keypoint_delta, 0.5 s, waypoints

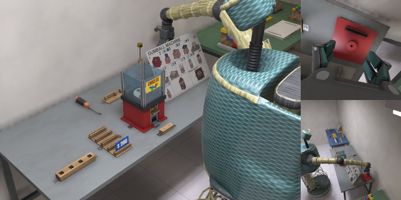R 100 1088 2224, 0 100 -1, 67 1 74, 90. Base. Camera 1191, 0 55 83, 100 0 0

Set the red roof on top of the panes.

R500514505498500504502500500 B500500500
